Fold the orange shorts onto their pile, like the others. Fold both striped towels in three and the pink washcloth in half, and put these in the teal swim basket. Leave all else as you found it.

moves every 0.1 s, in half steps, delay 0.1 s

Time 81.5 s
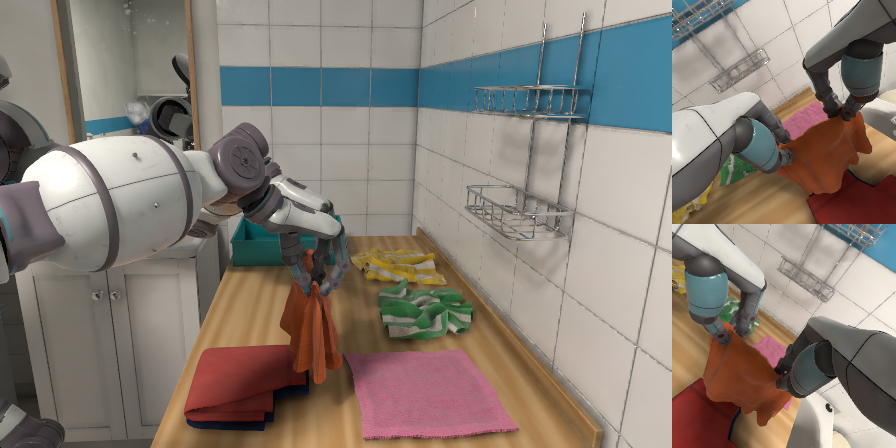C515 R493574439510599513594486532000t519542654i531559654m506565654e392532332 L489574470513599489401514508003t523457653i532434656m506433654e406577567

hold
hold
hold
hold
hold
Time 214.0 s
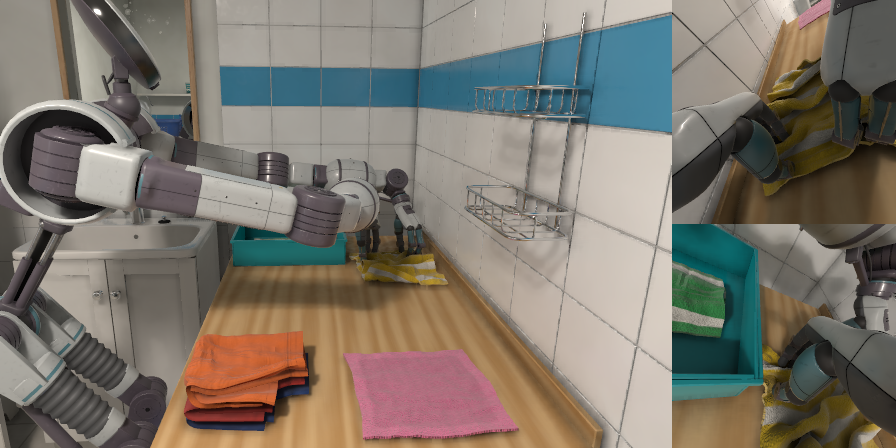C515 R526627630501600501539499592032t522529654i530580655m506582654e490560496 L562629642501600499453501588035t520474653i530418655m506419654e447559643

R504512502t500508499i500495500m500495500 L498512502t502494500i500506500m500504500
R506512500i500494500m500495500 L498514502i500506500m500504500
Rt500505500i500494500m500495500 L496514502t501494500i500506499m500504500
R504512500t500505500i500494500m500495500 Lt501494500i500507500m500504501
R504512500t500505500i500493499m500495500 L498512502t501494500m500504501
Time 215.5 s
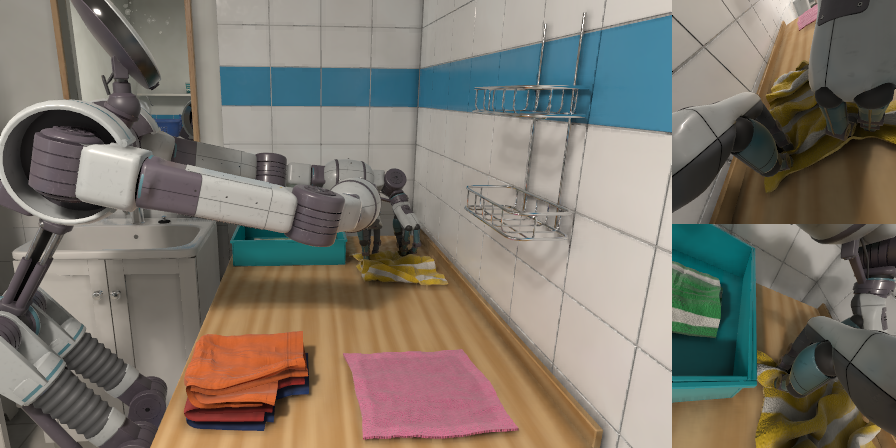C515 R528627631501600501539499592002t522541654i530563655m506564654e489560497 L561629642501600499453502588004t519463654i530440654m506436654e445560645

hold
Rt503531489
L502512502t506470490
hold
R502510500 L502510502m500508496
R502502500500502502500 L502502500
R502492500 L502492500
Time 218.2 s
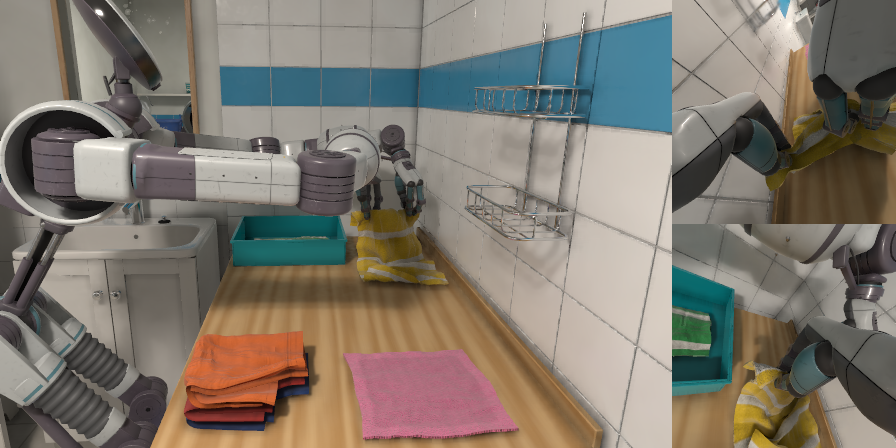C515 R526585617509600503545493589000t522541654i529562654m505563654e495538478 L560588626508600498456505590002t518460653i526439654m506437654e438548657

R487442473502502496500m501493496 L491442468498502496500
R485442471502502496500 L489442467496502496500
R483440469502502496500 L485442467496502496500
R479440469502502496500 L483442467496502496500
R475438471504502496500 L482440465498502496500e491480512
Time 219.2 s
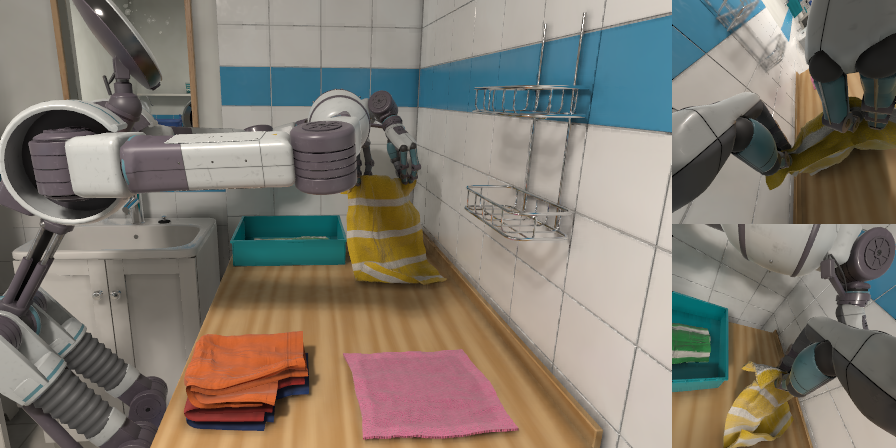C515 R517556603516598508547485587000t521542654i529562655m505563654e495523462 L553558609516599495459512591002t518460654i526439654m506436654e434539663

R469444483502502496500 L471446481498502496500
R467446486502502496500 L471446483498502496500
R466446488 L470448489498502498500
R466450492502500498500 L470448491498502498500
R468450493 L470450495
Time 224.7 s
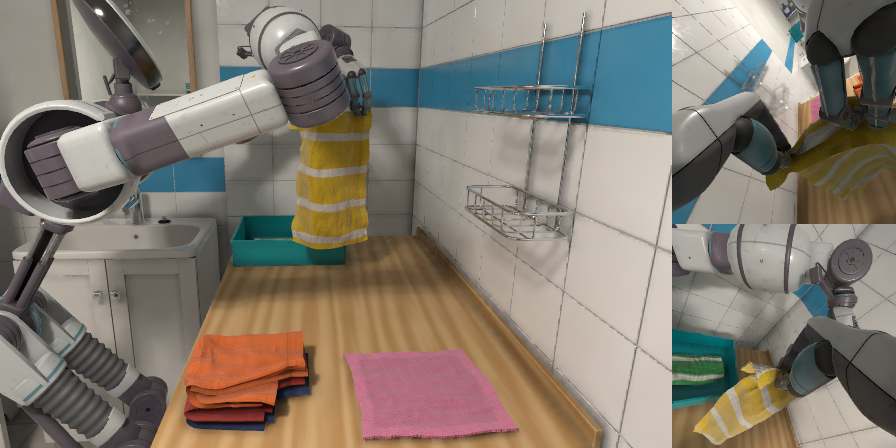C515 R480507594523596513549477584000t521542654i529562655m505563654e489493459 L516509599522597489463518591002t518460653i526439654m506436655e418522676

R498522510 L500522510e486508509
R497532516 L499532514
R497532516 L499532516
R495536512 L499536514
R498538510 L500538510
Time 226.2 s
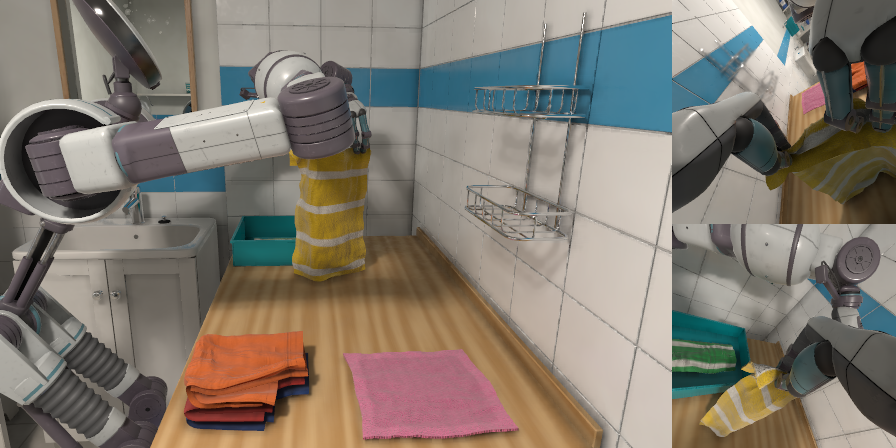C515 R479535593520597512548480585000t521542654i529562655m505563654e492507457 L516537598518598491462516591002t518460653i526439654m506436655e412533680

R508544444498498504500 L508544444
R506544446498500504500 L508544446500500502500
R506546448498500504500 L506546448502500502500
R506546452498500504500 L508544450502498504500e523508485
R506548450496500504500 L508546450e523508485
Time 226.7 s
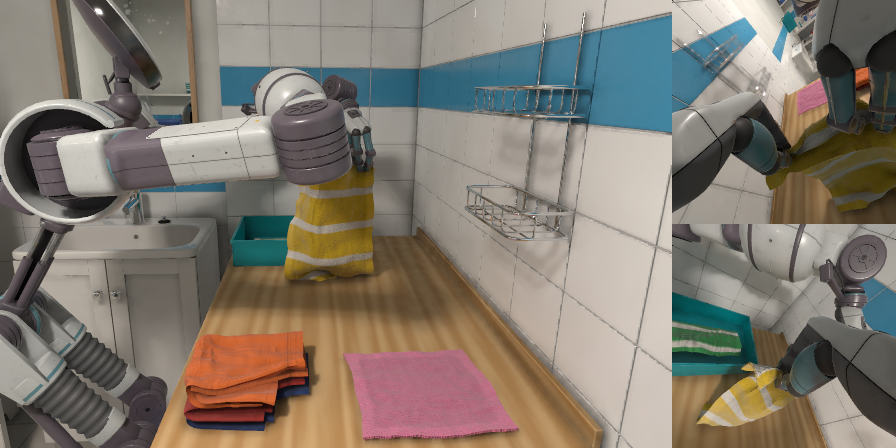C515 R481546580517598511548482586000t521542654i529562655m505563654e491515443 L518548585516598492461513591002t518460654i526439654m506436655e418538676

R506546450496500504500 L508546450502500502500e521512485
R506546450498500506500 L506546450502500502500
R508544450498498506500 L508544450502500502500
R506548448 L508548448502500504500
R508546448496500504500 L508546448502500504500
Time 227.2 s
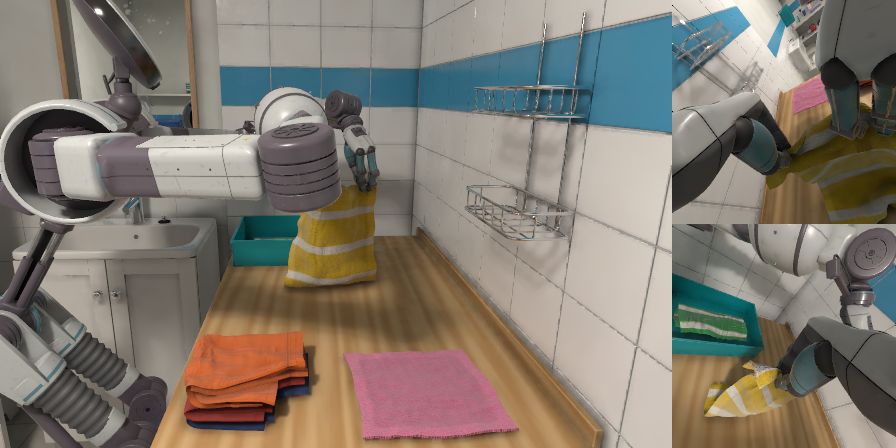C515 R482558567513599509548486587000t521542654i529562654m505563654e487523429 L519559572513599494460511591002t518460654i526439654m506436655e424541671

R506546448496500504500 L508546448502500504500
R506544448496500504500 L506546448e527510477
R506546450498500504500e472518445 L506546450502500502500e527512475
R506546450498500506500 L506544450502500502500e527514473
R506544452 L508544450502500504500e527516471
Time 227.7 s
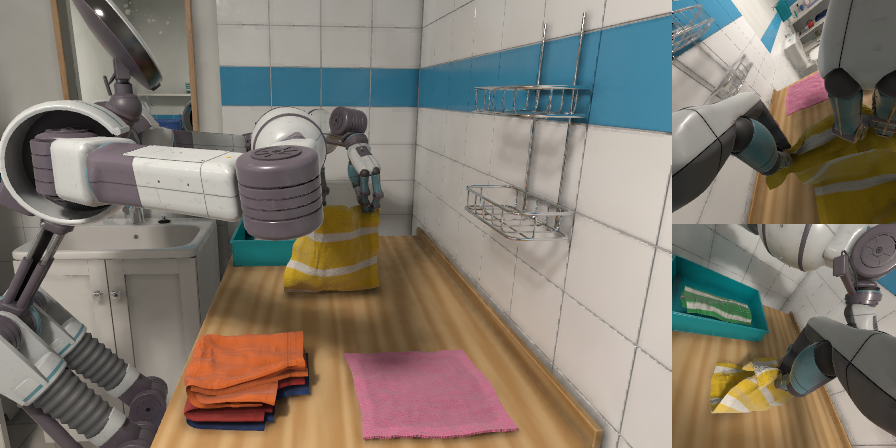C515 R484570555510599507548489587000t521542654i529562654m505562654e481530415 L521571559509599495460508591002t518460654i526439654m506436654e431544665

R506544452496500504500 L508546452
R506544452496500504500 L508546454502500502500
R506542454498500504500 L508542454502500502500
R506542454498498504500 L506540454502500502500
R506540456498498504500 L506540454502500504500
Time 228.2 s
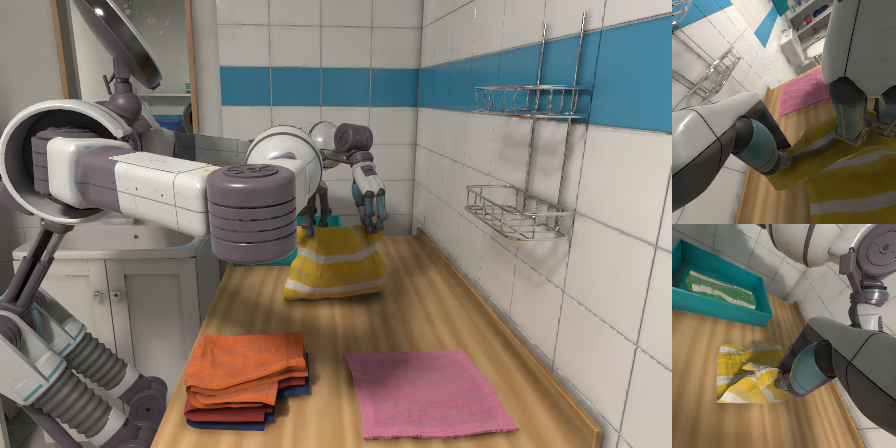C515 R485581543507600504548493588000t521542654i529562654m505562653e473535403 L523582547506600497460505591002t518460654i526439654m506437654e438549657

R506538458498500504500 L506540458
R506538460498500504500 L506538460500500502500
R506536462498500504500 L506536462500500502500e519510475
R506536462498500504500 L506534462502500502500
R506534464 L506532464502500502500
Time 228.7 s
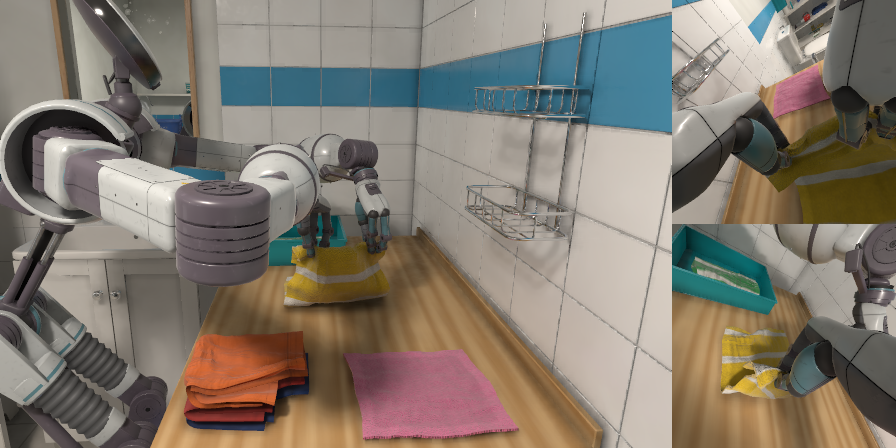C515 R487590533504600503547496588000t521542654i529562654m505562653e465539393 L524592537504600498460503591002t518460654i526439654m506437654e443553650

R506532466498500502500 L504532464
R503530468498500502500 L503530468500500502500
R503526472498500504500 L503528472
R503524472 L503524474502500502500
R503522474 L503522476
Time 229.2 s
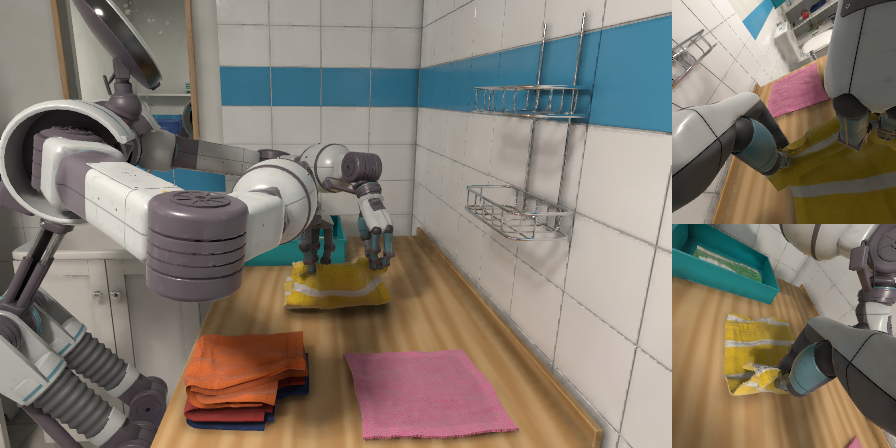C515 R488598524501600501547498588000t521542654i529562654m505562653e459541387 L525599529502600499460502591002t518460654i526439654m506437654e447556644

R503520478498498502500e487496487 L503520476
R503516482 L503518482500500502500
R502510490 L502510490
hold
R500500500
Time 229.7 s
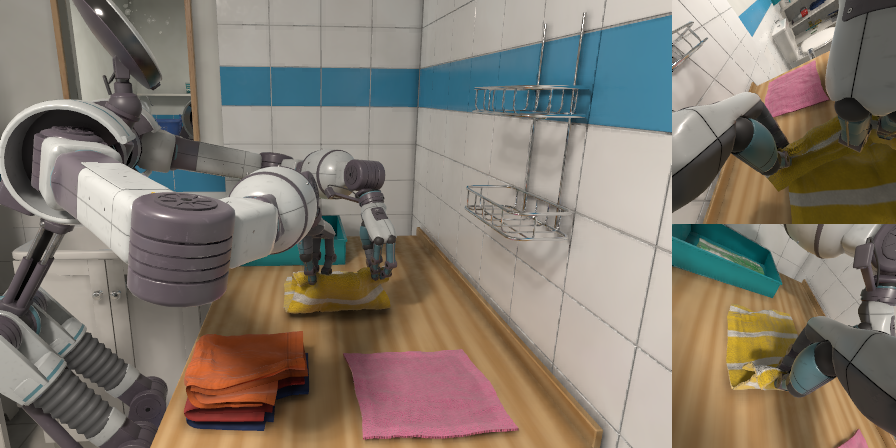C515 R488602520500600500547500588000t521542654i529562654m505562653e455541384 L525603524500600499460501591002t518460654i526439654m506437654e450558639

hold
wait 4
R500504492 L500504492
R501506482 L501508484
R499510474 L499514478
R499512474 L499514476
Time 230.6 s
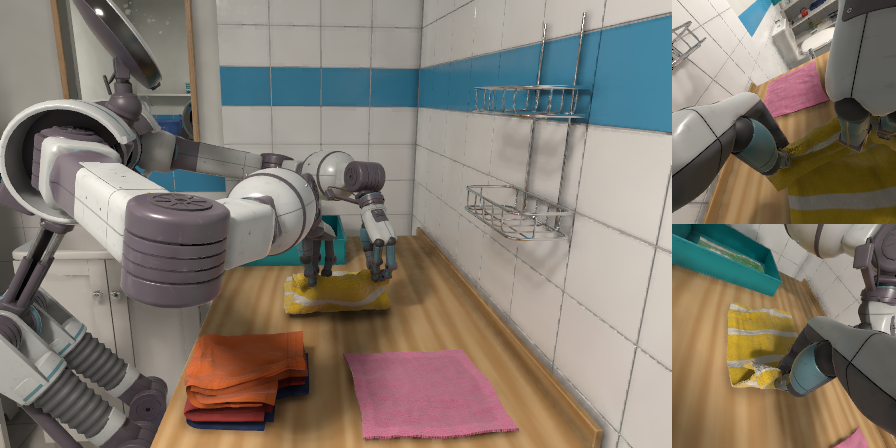C515 R488603518500600500547500588000t521541654i529562654m505562653e454541382 L525604522500600499460501591002t518460654i526439654m506437654e450559638

R499514476 L499516478e509500486
R499514476 L501516480
R497516478 L499516484
R497518484500498500500 L497518488502500500500
R496518490 L498518496
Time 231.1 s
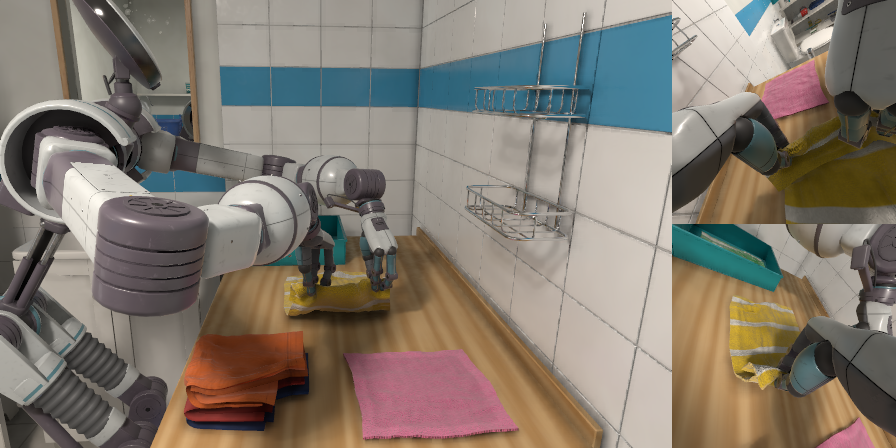C515 R488606512500600501547499589000t521542654i529562654m505562653e449541378 L525608517500600499460501591002t518460654i526439654m506437654e452560635

R496516496 L498518502
R494516508 L497516514
R491516520500498500500 L495514526
R489518530 L494514536
R490518534498498500500 L494516538
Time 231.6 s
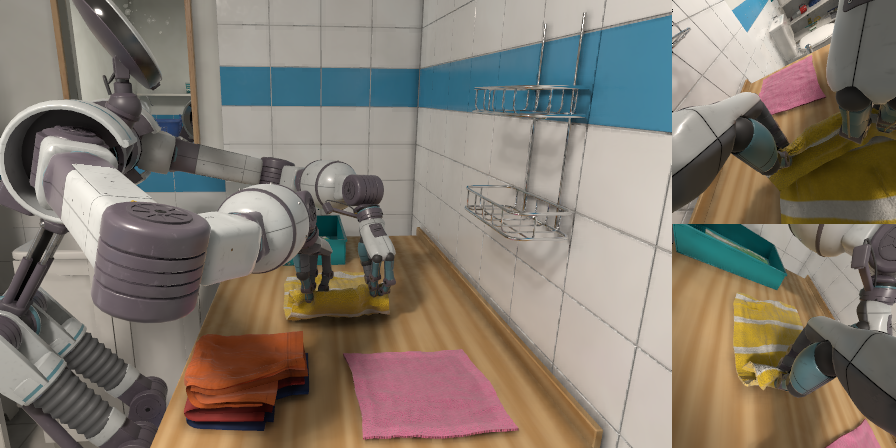C515 R486610513500600501545499589000t521542654i529562654m505562653e449543378 L524613520500600500459500591002t518460654i526439654m506437654e451562636

R490518534 L496516536
R493518532500498500500e527510525 L497518532
R493520528 L497518528
R495518526 L499518526
R493520524 L499518522
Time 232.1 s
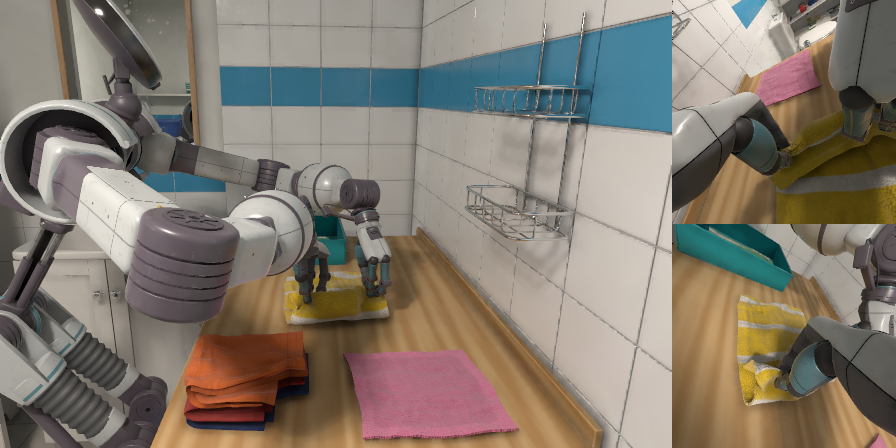C515 R485615521500600500544500590000t521541654i529562654m505562653e455546384 L523617528500600500459500591002t518460654i526439654m506437654e446564642

R495520522500498500500 L499520522
R495520520 L497520522e489502514
R495518518 L497518520
R495516516 L499516516
R495516514 L499514514
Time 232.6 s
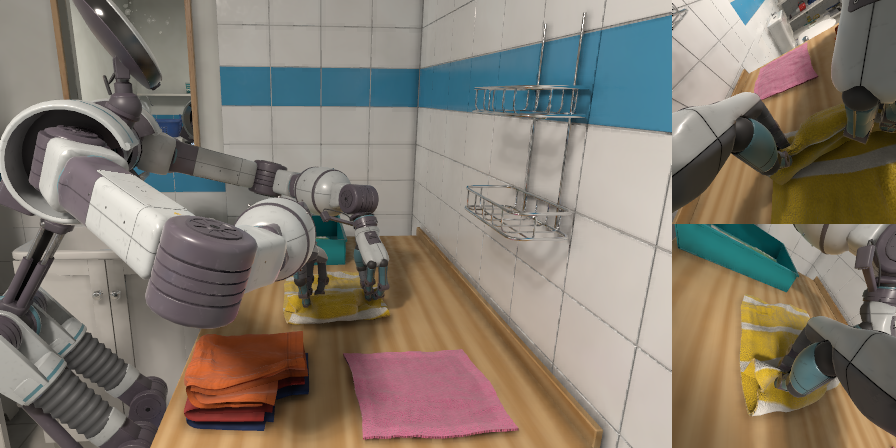C515 R484620527500600500543500590000t522542654i529562654m505562653e459550389 L522621533500600500459500591002t518460654i526439654m506437654e443566645

R497514512 L499514512
R498512510 L500510510
L502506506
hold
hold
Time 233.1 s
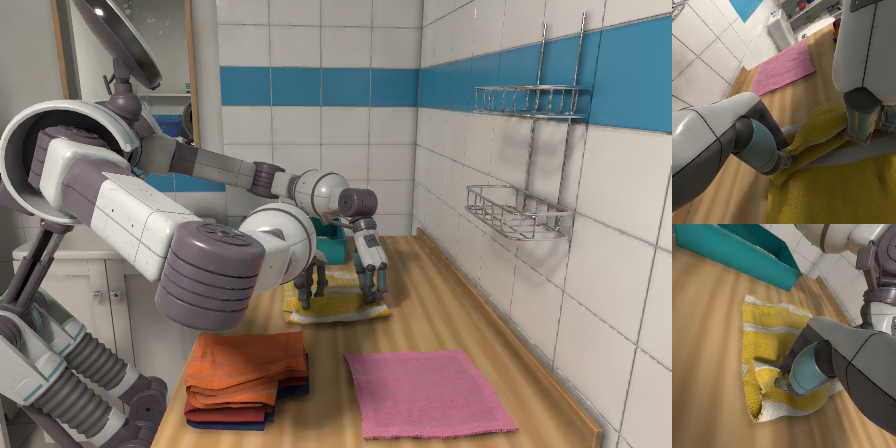C515 R483623529500600500543500590000t522542654i529562654m505562653e461553392 L522624536500600500459500591002t518460654i526439654m506437654e441567646

hold
R500492500502498500500 L502492500502500500500
R500484500504498498500 L502484500504500502500
R500476500506498496500 L502474502506500502500
R498474502508500496500 L500472502508500504500
R498472504508498496500 L500468504510500504500
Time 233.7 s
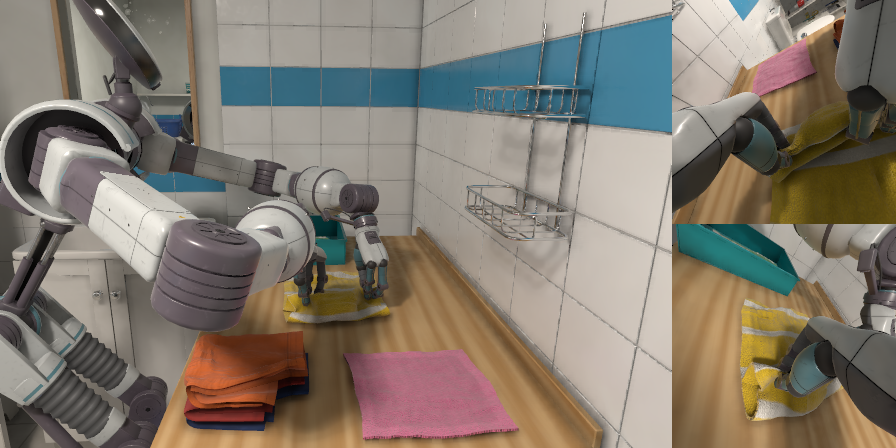C515 R483619529502600503542496591000t522542654i529562654m505562653e460552390 L522621536499600503459497591002t518460654i526439654m506437654e443565646

R500472506510498496500 L500470506512500505500
R500472510510498494500 L502470508512500505500
R497476512512498495500 L500474510512500505500
R495480516512498495500 L499476514512500507500e514466495
R497482518512498497500 L497482520512500507500
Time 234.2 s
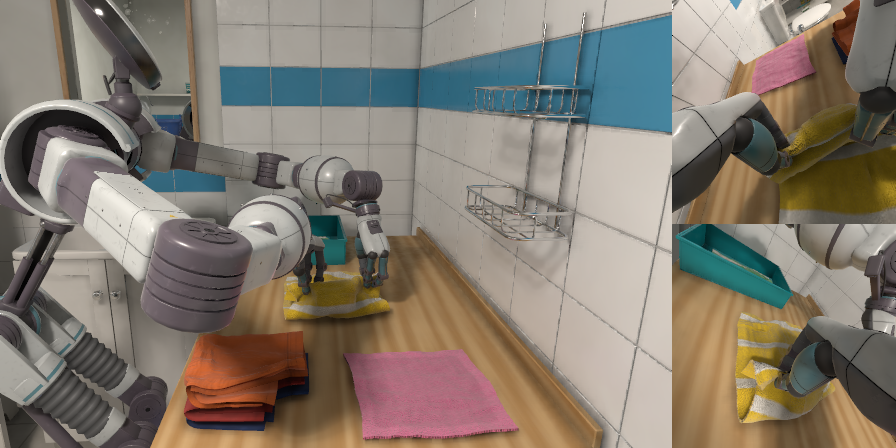C515 R483613532506599513540486591000t522542654i529562655m505562653e458551388 L522614539495599512460487590002t518460654i526439654m506437654e446559644

R497484524512498497500e502502502 L497484524512500505500
R497488528510500494500e506508504 L497488528512500505500
R495490530510500494500e508512510 L497488530510500504500
R495494530510498496500 L497492528510500504500
R497494526508498496500 L497494526508500504500
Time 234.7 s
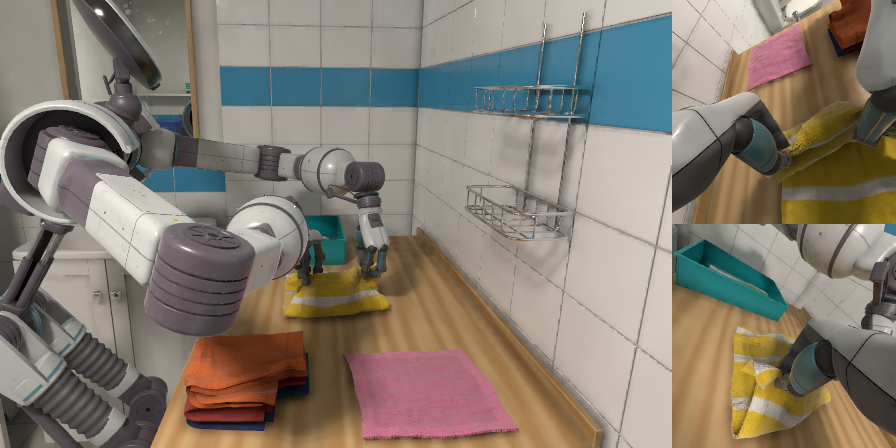C515 R482609539509597522538476589000t522542654i529562655m505562653e459553389 L520610546491597521460477589002t518460654i526439654m506437654e447553645

R497498520506500496500 L499498520506500504500m501508496
R497498512504500498500 L499500512504500502500
hold
hold
hold
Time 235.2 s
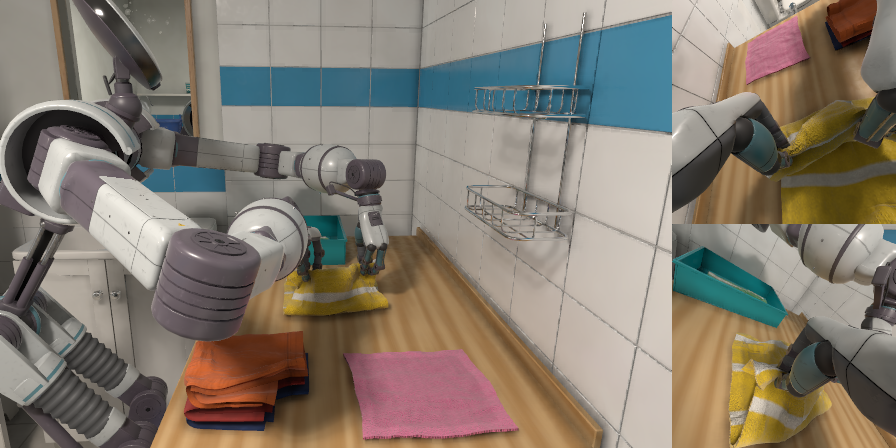C515 R482608543511596525537473589000t522542654i529562655m505562653e460555391 L520610549489596525461473588002t518460654i526439654m507437654e447551646

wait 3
R500506496 L500504496
R500510492 L500510492
R501516486 L499516488
R503518484 L501518486
R503522482 L501520484
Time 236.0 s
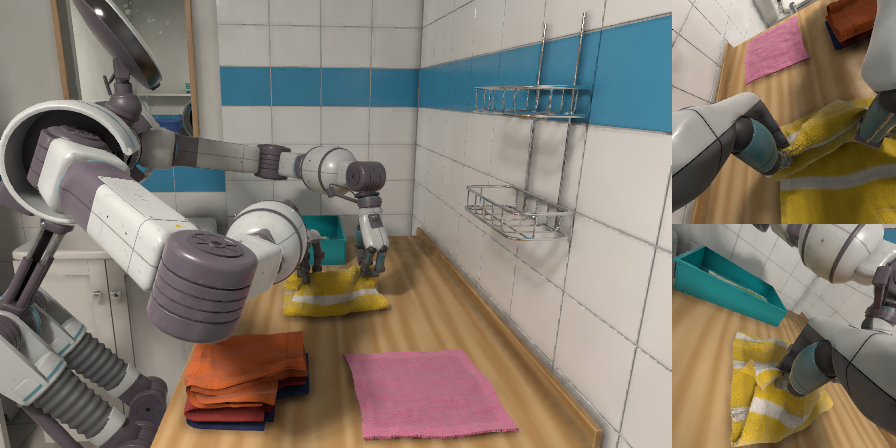C515 R482610541511596525537472589000t522542654i529562655m505562653e459555390 L520612548489596525461473588002t518460654i526439654m507437654e448552645

R501522482 L501520482500502500500
R501524480498500500500 L501522480498502500500
R503524478496500502500 L503524478496500498500
R505522476494500504500 L503524478494500498500
R505520476494500504500 L503522478494500496500e500512494
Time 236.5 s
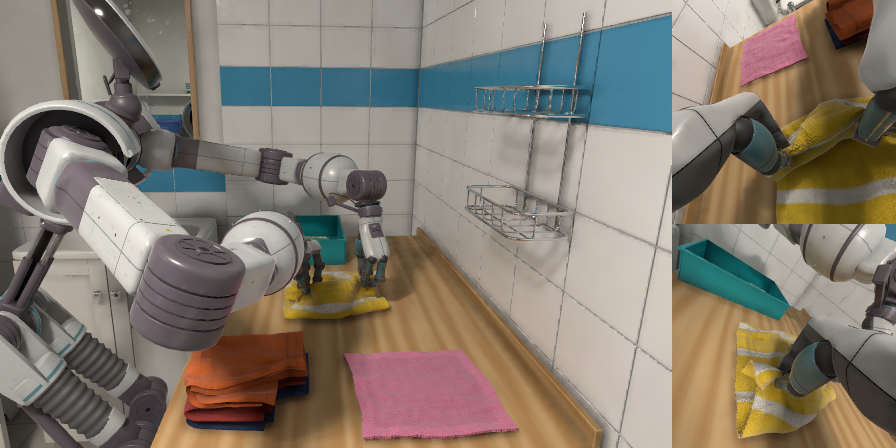C515 R482616536510596524538474589000t522542654i529562655m505562653e455556387 L520617543489596524461474588002t518460654i526439654m507437654e449555642

R503518476494500502500 L503520478494500496500e500510494
R503518478494500502500 L503518478492500498500
R503516478494500502500 L501516478492500498500
R503514480494500504500 L503512480494500498500
R503510482494500502500 L501510482496500498500
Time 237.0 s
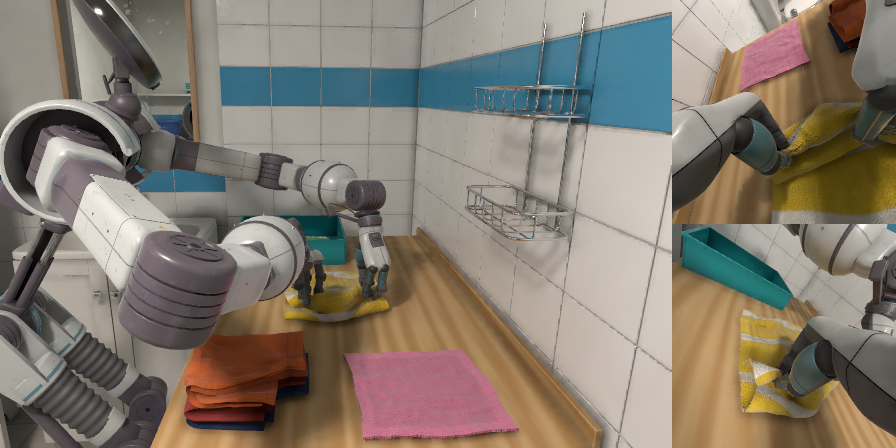C515 R483621530508598519538479590000t522542654i529562655m505562653e453554384 L521622537491598518461480590002t518460654i526439654m507437654e449559640

R503508486496500502500 L503508486496500498500
L500506492
hold
hold
hold
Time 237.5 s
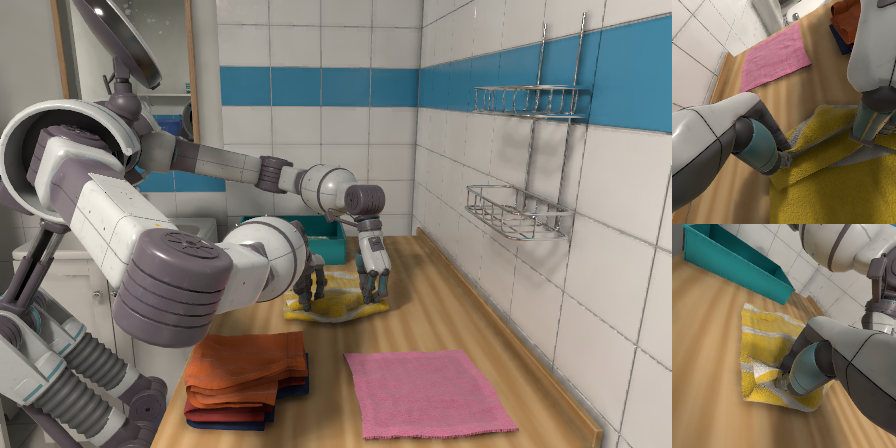C515 R484622528507598516538482591000t522542654i529562655m505562653e452553383 L521624534493598516460483590002t518460654i526439654m507437654e449561639

hold
R500494496498502500500 L500492496
R500486492 L500486492498500500500
R501480488496500502500 L503480488496500498500
R501480488 L501482488
R501480488496502502500 L501480486498500498500
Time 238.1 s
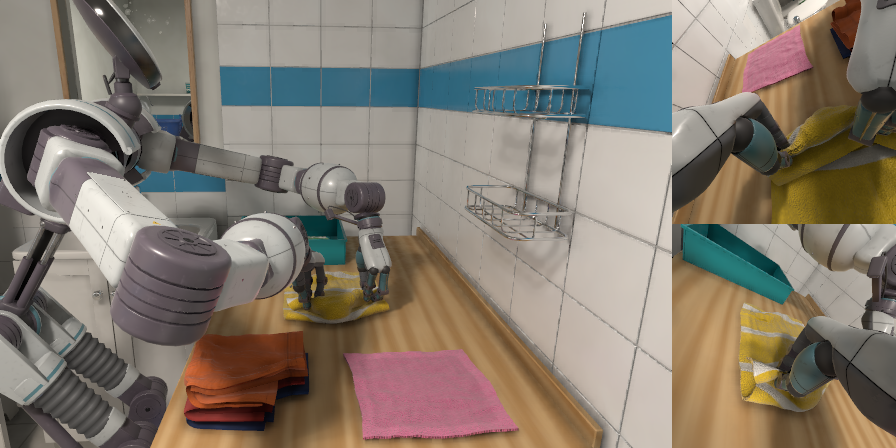C515 R484620526507599515539484591000t522542654i529562655m505562653e452552383 L522621533493599515460484590002t518460654i526439654m507437654e449561639

R501482484 L503480484496500498500
R503480482496502502500 L503482482
R503480482 L503482482496500500500
R503480482496502502500 L503482480496500498500
R503484476496502502500 L503484478496500498500
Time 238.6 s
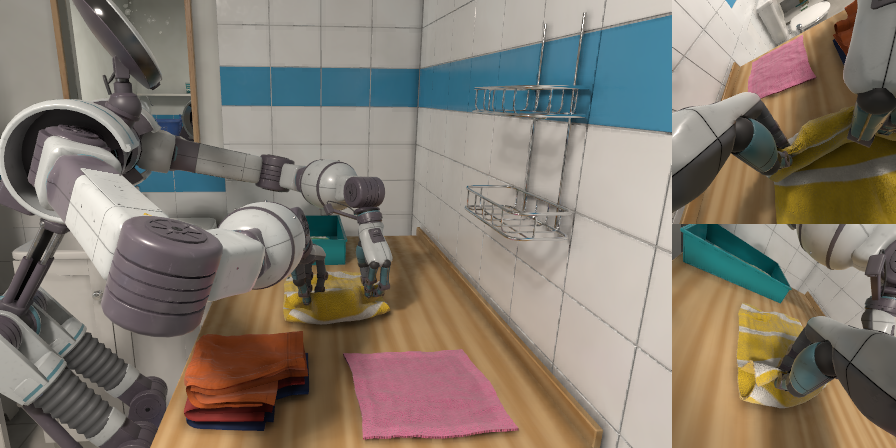C515 R484615522506599512540487591000t522542654i529562655m505562653e450548380 L522617529495599512460487591002t518460654i526439654m507437654e451560637

R505482472496502504500e487476485 L503484472496500498500e511492488
R505482468496500504500e483474483 L503482468496500498500e513490485
R506482464494500502500e481476481 L504482464496500498500e513494483
R504484464494502502500 L504484462494500498500e511500480
R503488468494502502500 L503488468494500498500
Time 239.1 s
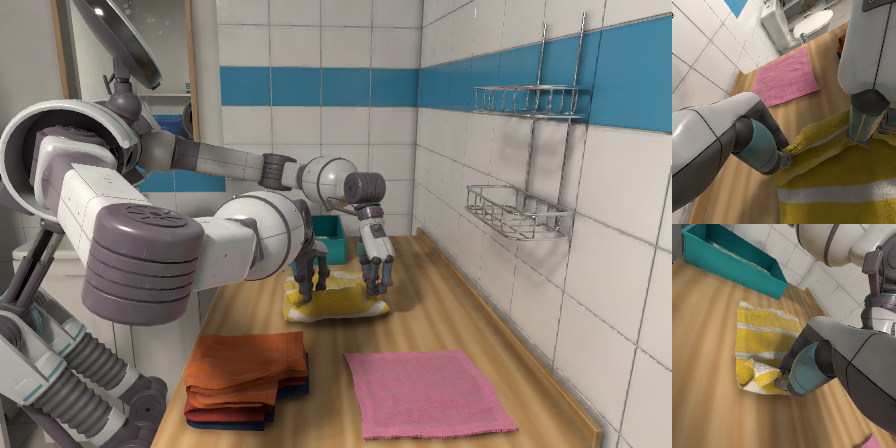C515 R485611515504600508541491591000t522542654i529562654m505562653e446543376 L523612521496600509460491591002t518460654i526439654m507437654e453558634

R503490476496502504500 L505490474
R501496486498500502500 L503496484
R500496498502500498500 L502498494502500500500
R498500506506500496500 L500500506506500502500
R497502514510500496500 L499500514510500504500
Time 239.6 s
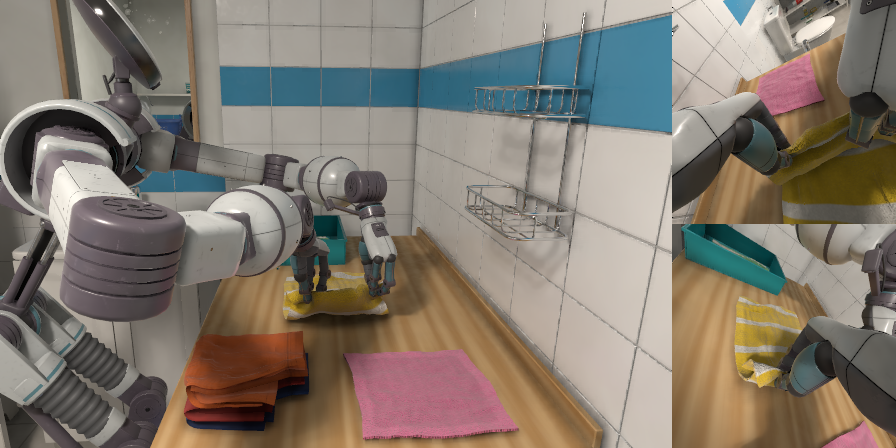C515 R486609510503600506542493590000t522542654i529562654m505562653e443540374 L524610516497600507460493591002t518460654i526439654m507437654e455558630

R495504518512498497500 L497502518510500504500
R497504522512498495500 L497502520512500505500
R497504524510498494500 L497504524512500505500
R495504526510500494500 L499502524512500505500
R495504524510500494500 L499504524510500506500
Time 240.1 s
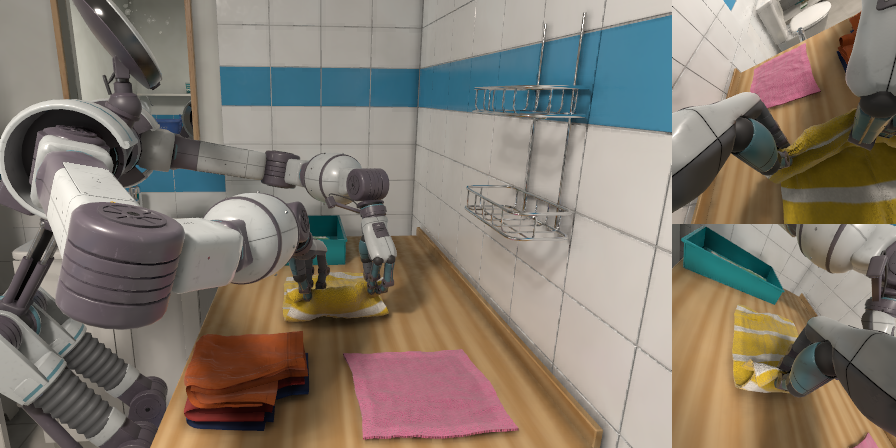C515 R485609515507599515541483590000t522542654i529562655m505562653e442543374 L523611520494599516460483590002t518460654i526439654m507437654e456555630

R495504522512498495500 L499504524512500507500
R497506522512498495500 L497506524512500505500
R497508522512498495500 L497506522512500505500
R495510524510498494500 L497508522510500504500
R497510522510500496500 L499510522510500504500e504486498
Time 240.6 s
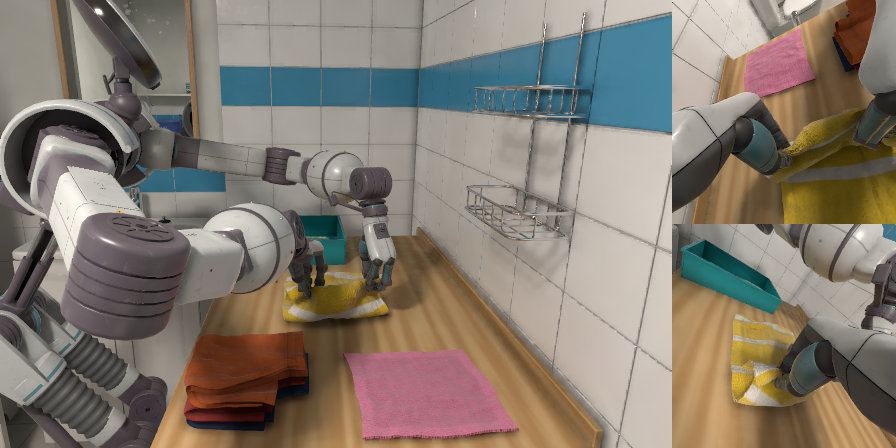C515 R484611521511596525539473588000t522542654i529562655m505562653e443546375 L522612527489596525461473588002t518460654i526439654m507437654e456553630

R497512520510500496500 L499512520510500504500
R497514516510500496500 L499512518510500504500
R497514512508498496500 L497514514508500504500
R498514510 L500514510506500502500
R500516508 L500518506502500500500
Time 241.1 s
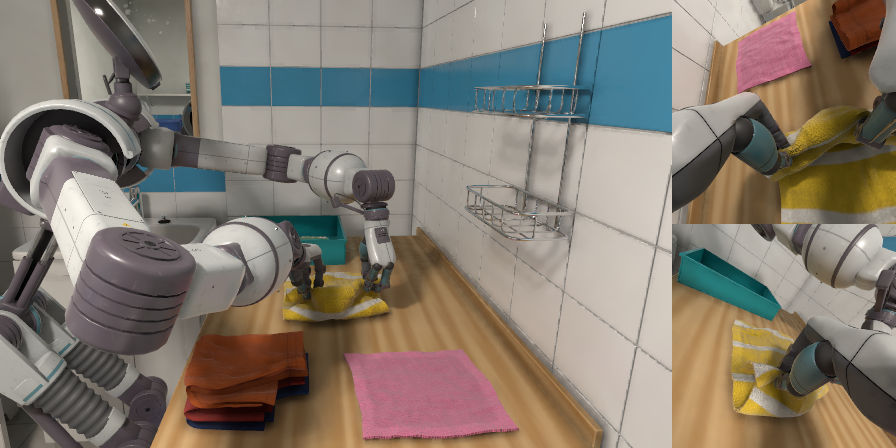C515 R484614526513594532537465586000t522542654i529562655m505562653e443551376 L522615532486594532462465586002t518460654i526439654m507437654e457551629

R498520506498500500500 L500520506498500498500
R500524504494500502500 L498524506494500498500
R500524504494500502500 L498522504494500498500
R502524502494500502500 L500524504494500498500
R500522502496500502500e512502509 L500522502494500498500
